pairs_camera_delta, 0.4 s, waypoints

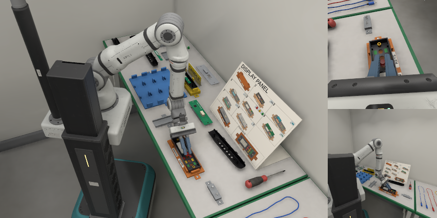R 104 190 1334, 22 97 -14, -96 20 -18, 11. Base. Camera 1127, 0 -71 -70

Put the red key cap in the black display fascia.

position x=+0 y=+4 z=+3 rotation rx=-0.4 ry=-0.4 rz=+0.4 grip=-11 | base forward=+0 left=+0 turn_left=+0.0
